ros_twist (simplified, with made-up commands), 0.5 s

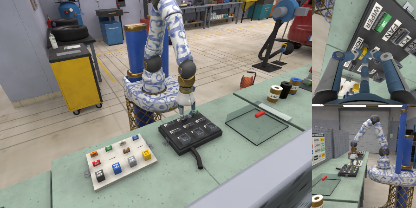R 382 1 922, -1 1 -100, 100 0 -1, 2, tips 0 -13 145, 6 5 143, -3 5 145. Base. Camera 916 -417 1450, -74 37 -56, 47 88 -4

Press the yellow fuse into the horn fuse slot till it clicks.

twist: {linear: {x: 0.000, y: -0.001, z: 0.012}, angular: {x: 0.00, y: 0.00, z: 0.00}}
gripper: {position: 0.000}
thumb: {thumb_x: 0.000, thumb_y: -0.061, thumb_z: 0.041}
index: {index_x: 0.059, index_y: 0.038, index_z: 0.058}
middle: {middle_x: -0.064, middle_y: 0.044, middle_z: 0.069}
cmd_vel: {linear: {x: 0.000, y: 0.000}, angular: {z: 0.000}}
